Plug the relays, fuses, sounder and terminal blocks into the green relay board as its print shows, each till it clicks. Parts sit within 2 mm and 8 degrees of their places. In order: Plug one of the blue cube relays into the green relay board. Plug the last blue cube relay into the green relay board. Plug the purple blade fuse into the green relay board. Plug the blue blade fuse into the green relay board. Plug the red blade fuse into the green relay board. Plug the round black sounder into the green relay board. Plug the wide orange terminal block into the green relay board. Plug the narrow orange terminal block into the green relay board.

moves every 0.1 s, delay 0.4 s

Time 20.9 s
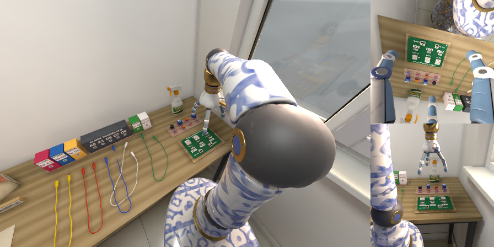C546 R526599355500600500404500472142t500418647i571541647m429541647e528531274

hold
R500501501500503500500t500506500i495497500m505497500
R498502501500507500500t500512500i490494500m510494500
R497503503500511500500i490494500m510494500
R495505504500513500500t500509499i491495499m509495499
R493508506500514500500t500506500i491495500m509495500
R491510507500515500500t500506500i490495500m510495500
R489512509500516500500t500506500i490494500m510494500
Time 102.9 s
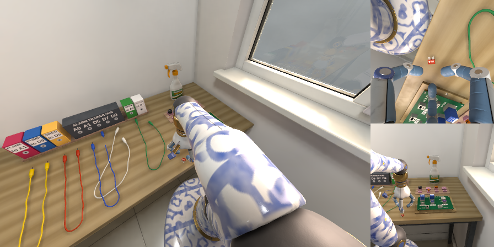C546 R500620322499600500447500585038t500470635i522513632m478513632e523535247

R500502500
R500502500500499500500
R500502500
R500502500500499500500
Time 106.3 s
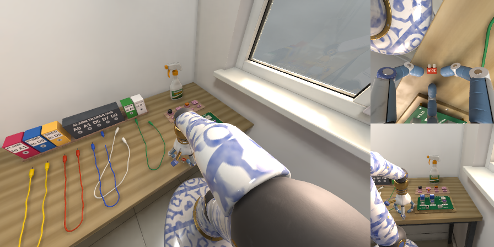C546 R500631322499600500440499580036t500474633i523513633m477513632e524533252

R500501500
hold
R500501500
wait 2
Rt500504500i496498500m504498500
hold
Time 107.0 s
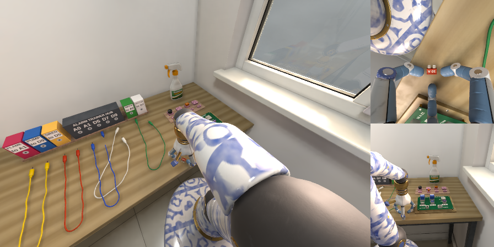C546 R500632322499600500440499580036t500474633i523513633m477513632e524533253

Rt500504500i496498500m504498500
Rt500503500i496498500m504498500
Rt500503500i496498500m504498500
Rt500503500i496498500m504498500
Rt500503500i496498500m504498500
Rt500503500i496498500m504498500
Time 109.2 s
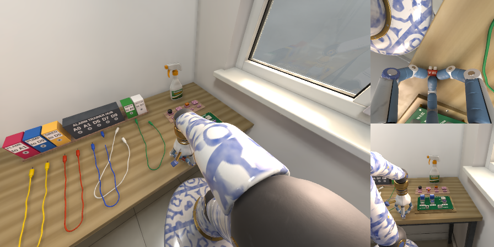C546 R500632322499600500440499580010t500482632i514510632m497502630e524533253

hold
hold
Rt500504498i496494497m501499500
hold
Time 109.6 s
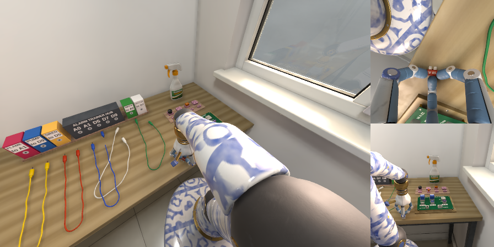C546 R500632322499600500440499580010t500482633i514510632m497502630e524533253

hold
hold
R500499500
R500497500
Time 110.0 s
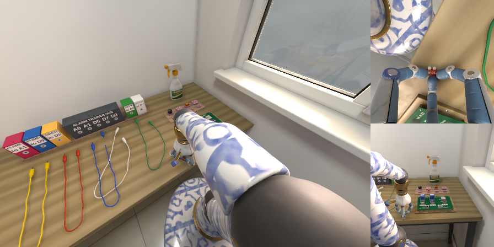C546 R500632322499600500440499580009t500482632i514509632m497501630e524533253

R501494500
R501491500
R500490500
R500490500
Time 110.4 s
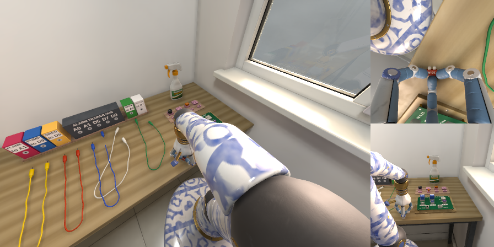C546 R500631322499600500440499580009t500482632i514509633m498501630e524533252

R500490500
R500491500
R500494500
hold
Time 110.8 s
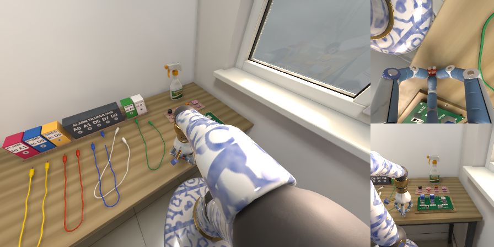C546 R500628322499600500440499580008t500483632i514509633m498501630e524534251

hold
hold
R500498500500499500500
R500496500500497500500
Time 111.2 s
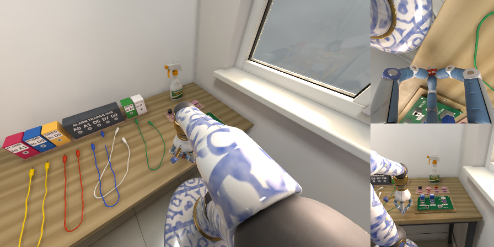C546 R500625322499600500440499580008t500483632i514509633m498501630e524534249

R500493501500494500500
R500490501500491500500
R500487502500488500500
R501484504500487500500
R502484509500486500500t500503499m501501500
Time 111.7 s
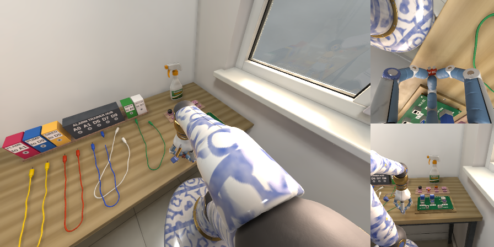C546 R500624322499600500439499579008t500483632i514509633m498501630e524534249

R502486514500486500500
R503489520500485500500
R503491524500485500500
R504494526500484500500
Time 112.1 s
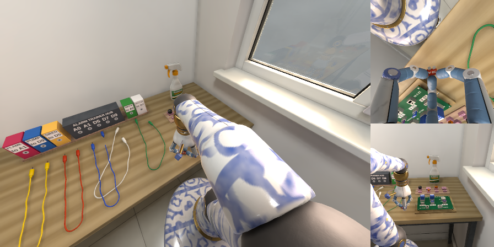C546 R500618324499600500426499567008t500483632i514509633m498501630e525534248

R504496527500483500500
R504498528500483500500
R503499528501483500500
R504500528501482500500
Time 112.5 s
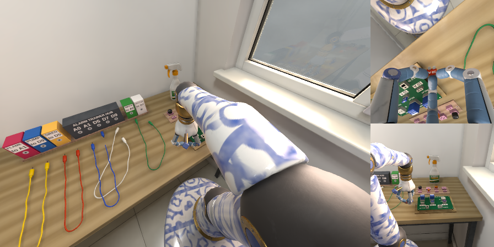C546 R501613332498600500413499549008t500483632i514509633m498502630e526533255

R504500528501482500500
R504500528500481500500
R504500527501481499500
R504500528501481500500
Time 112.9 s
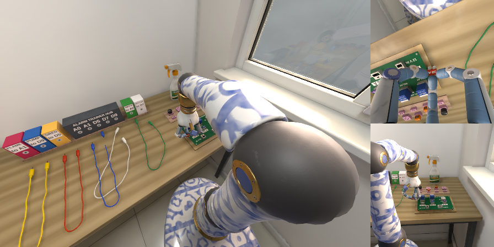C546 R503613344498600499403498526008t500483632i514509633m498502630e527531267

R504500528501481500500
R504500528501481500500
R504500528501481500500
R504499528501481500500
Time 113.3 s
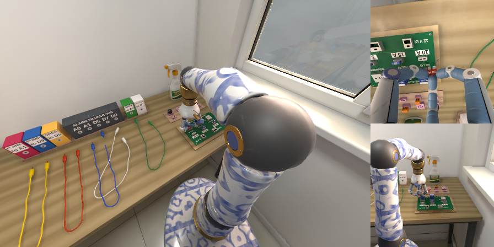C546 R504613355499600499400499499008t500483632i514509633m498502630e527531278

R504500528500481500500
R503500527500481500500
R504500527501481500500
R505500527501481500500i494495495m500499499
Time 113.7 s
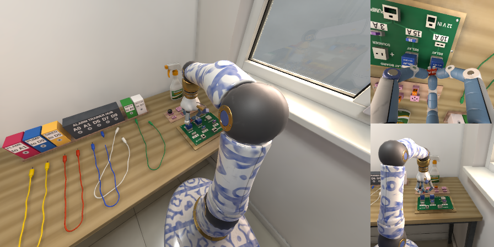C546 R506613366498600499403498475008t500483632i514509633m498502630e528533289

R505500528501482500500e506510525
R505500528501482500500
R507500527501482500500
R507501527501482500500
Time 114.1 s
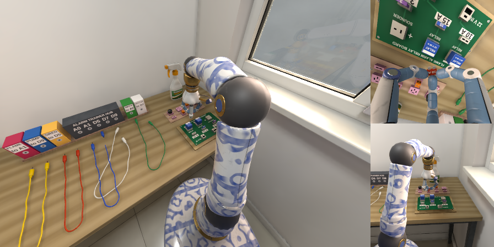C546 R508612379499600499416498446008t500483632i514509633m498502630e528536300

R508502527500483500500
R509502526500483500500
R511502526501484500500
R512502525501485500500i495494495m501500500
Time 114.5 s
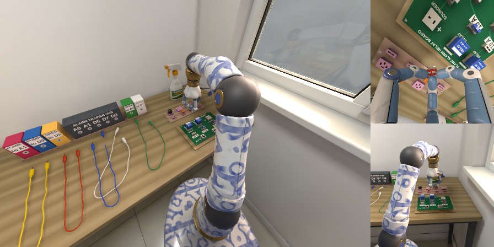C546 R510613390499600499433498426008t500483632i514509633m498502630e530540311

R512504525501485500500
R511507522500486500500
R510509519500487500500
R506506512501492500500
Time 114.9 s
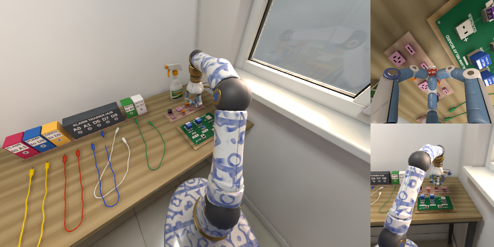C546 R514613401499600499452498412008t500483632i514509633m498502630e532547321

hold
hold
hold
R502506503500495500500
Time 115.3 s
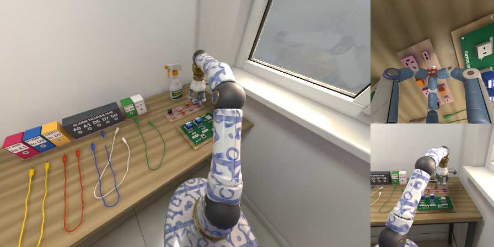C546 R518616410499600498470498404008t500483632i514509633m498502630e534554330

R503512506500491500500m501501500
R503516506500490500500
R501514503500492500500
R500511501m500498499
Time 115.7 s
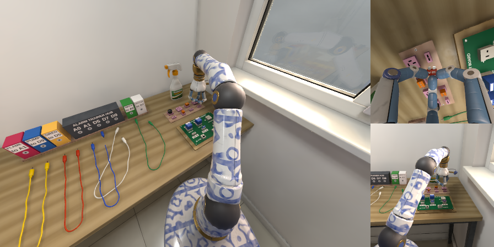C546 R519616410499600499471499404008t500483632i514509633m498502630e534555331

R500508500500498500500
R500505499
R500503500
R500502500m501501500
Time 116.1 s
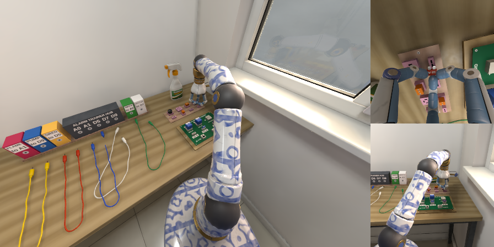C546 R519622413499600499483499401009t500483632i514509633m499503630e535557333

hold
hold
R501500500m500499499
hold
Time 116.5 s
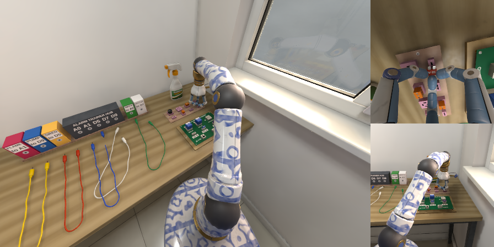C546 R519625413499600499485499401008t500483632i514509633m498501630e535557333

hold
hold
R502501500500496500500
R504503500499493500500
R503505500499494500500
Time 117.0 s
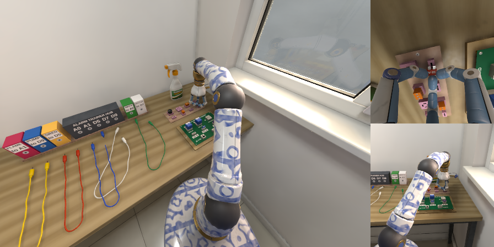C546 R520625413499600499485499401008t500483632i514509633m498502630e535557333

R501505500m501501500
R500503500
R500502500
R500502500m500499500
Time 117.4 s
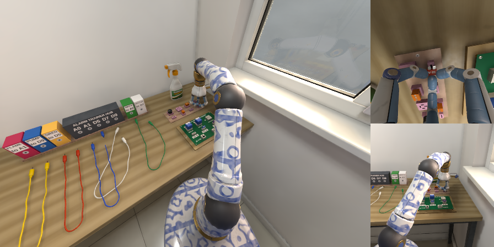C546 R521626413499600498491498400008t500483632i514509633m498502630e536558333

R500502500
hold
hold
hold
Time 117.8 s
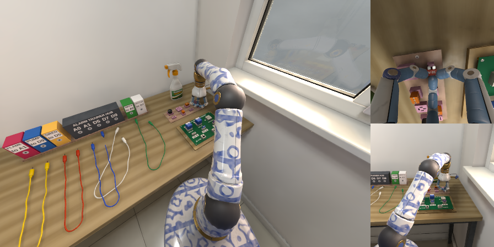C546 R521627413499600498492498400009t500483632i514509633m498503630e536558334

R499501500t500502500i498497499
Rt500501500i499500500
Rt500499500i501500500m499501500
R500500500t500498499i502501499m498501500
Rt500497499i503501499m497502500
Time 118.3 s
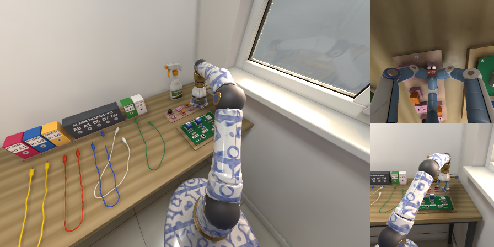C546 R521627413499600498492498400008t500482632i514509632m498502630e536558334

Rt500497500i503501500m497502500
Rt500492501i508504501m488507502
R500499500t500494500i507503501m484509502
R500498500t500497500i504501501m485508502
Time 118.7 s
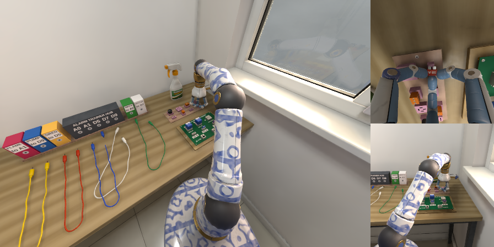C546 R521628413499600498492498400010t500481633i514510632m497502630e536558334

R500496500
R500493500
R500489500
R500484500
